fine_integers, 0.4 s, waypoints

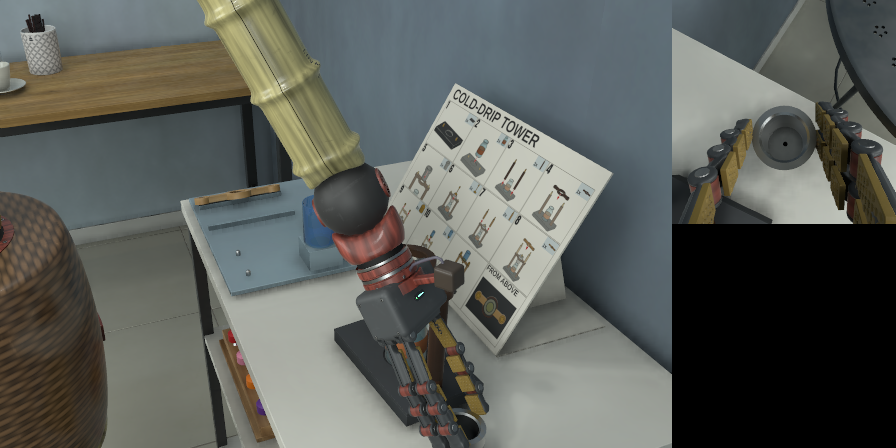R 503 -454 82, 21 -51 -83, -93 -38 0, 56. Base. Camera 83 -908 664, 44 76 -48, 86 -51 -2
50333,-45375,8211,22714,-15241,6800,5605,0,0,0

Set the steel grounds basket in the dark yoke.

49220,-42530,21755,22880,-15062,6918,4779,5,-5,-1
